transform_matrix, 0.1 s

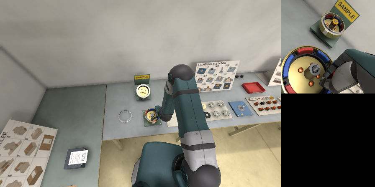R 445 158 858, -2 1 -100, 95 32 -1, 0, tips 16 37 124, 16 56 125, 6 44 66. Base. Head 14 55. Camera 10 191 1758, 56 14 -82, 24 -97 0
matrix: -0.321 0.947 -0.020 0.445 0.947 0.321 0.012 0.158 0.017 -0.015 -1.000 0.858; gripper: 0.000; thumb: 0.016 0.037 0.124; index: 0.016 0.056 0.125; middle: 0.006 0.044 0.066
base: 0.000 0.000 0.000
head: 0.244 0.959

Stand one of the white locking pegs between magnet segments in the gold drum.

matrix: -0.321 0.947 -0.019 0.445 0.947 0.321 0.012 0.158 0.018 -0.014 -1.000 0.858; thumb: 0.016 0.040 0.123; index: 0.017 0.053 0.124
